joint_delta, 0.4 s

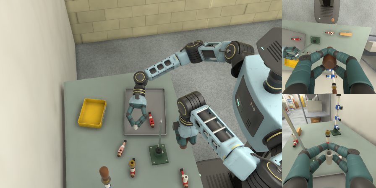R joints 26 49 -41 78 130 -56 -2, 523 -178 144, 27 90 -35, 96 -28 0, 0, tips 18 -8 128, 19 6 127, -19 15 131, -19 -15 131. L joints 133 31 -108 111 -54 84 166, 379 72 395, 0 0 -100, -7 100 0, 0, tips 21 3 127, 19 -8 130, -19 -5 128, -19 6 129. Torso joints 721. Base. Camera 615 596 1403, -9 -60 -80, -99 17 -1

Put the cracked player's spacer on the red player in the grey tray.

R445578511469567314357500t500500500i500499500m500488495r500512495 L500499500499500501500500t497478485i500539467m500535469r500463468 B500500500
